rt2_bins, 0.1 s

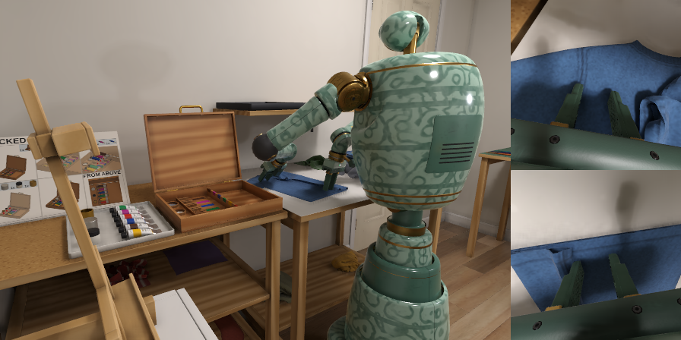R 279 153 26, 10 18 -98, -50 86 10, 35. L 521 354 21, 63 26 -74, 38 -93 0, 35. Base. Camera -828 829 397, 93 -30 -23, -30 -95 0

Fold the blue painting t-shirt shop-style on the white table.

0 131 126 137 127 125 128 81 128 128 128 128 128 128 174 128 128 128
